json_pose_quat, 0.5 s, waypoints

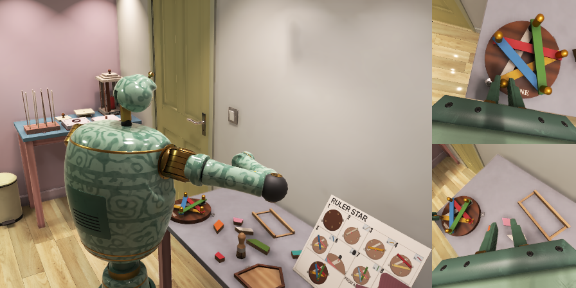R 455 -276 208, 52 28 -81, 47 -89 -1, 28. L 415 72 72, 36 -18 -92, -45 -89 0, 17. Base. Camera -950 -943 970, 82 46 -34, 50 -87 2
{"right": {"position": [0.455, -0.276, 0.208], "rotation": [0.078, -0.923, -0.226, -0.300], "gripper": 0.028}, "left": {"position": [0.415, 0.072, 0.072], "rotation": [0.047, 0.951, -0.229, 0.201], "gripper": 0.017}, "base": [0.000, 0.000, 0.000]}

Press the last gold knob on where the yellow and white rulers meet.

{"right": {"rotation": [0.079, -0.923, -0.226, -0.300]}, "left": {"position": [0.420, 0.070, 0.046], "gripper": 0.000}}
